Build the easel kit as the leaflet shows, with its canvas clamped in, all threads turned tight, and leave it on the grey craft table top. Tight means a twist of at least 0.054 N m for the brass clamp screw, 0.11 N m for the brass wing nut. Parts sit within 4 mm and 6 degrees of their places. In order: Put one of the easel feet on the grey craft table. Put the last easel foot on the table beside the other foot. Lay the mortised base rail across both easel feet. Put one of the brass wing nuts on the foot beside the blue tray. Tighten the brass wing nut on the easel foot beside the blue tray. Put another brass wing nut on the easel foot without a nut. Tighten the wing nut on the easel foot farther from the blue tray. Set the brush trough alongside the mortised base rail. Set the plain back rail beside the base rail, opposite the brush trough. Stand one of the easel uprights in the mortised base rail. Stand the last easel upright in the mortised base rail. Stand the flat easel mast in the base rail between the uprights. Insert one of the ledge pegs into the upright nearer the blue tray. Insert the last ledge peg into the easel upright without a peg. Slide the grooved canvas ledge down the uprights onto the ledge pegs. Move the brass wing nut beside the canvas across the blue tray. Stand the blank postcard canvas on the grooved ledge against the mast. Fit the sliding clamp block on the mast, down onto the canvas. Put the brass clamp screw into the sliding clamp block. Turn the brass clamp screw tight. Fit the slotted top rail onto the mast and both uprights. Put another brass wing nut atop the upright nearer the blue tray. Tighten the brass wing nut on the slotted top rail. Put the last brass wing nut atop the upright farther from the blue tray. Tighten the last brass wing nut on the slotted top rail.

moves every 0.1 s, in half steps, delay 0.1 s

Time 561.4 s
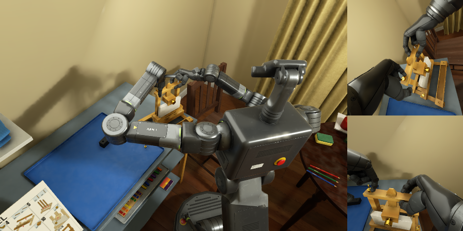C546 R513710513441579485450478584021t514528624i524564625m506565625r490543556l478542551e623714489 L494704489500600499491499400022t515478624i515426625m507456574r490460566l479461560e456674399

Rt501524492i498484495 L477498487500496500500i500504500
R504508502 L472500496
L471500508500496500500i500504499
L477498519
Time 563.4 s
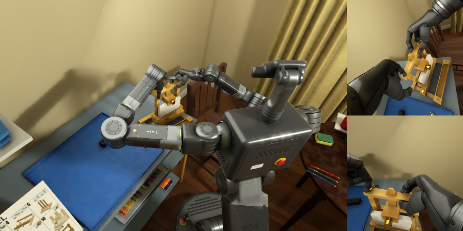C546 R513710513441579485450478584021t515528624i525564625m506565625r490543556l478542551e623715489 L492704486500600500501500400022t515478624i516427625m507456574r490460566l479461560e456674394

L481500523498496502500
L492500530i499499501
L504500530500496500500i499497501
L516500529i499496501
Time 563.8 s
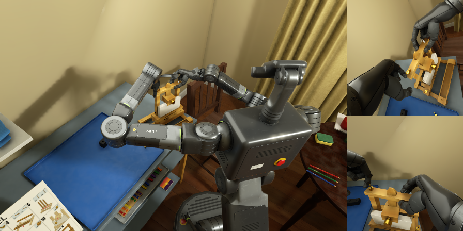C546 R513710513441579486450478584021t515528624i524564625m506565625r490543556l478542551e623715489 L487704490500600499504499400018t515478624i515434624m507456574r490460566l479461560e456674397

L525500519500496500500i500495501
L532498510i500494501
L534498498
L531498488500498500500i500497500
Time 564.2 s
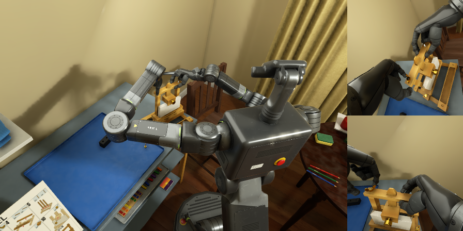C546 R513710513441579485450478584021t515528624i524563625m506565625r490543556l478542551e623715489 L491705494500600499506499400020t515478624i515430626m507456574r490460566l479461560e457674403

L523498477500496500500
L514498471
L504498470500498500500
L492498471500496500500i501504499
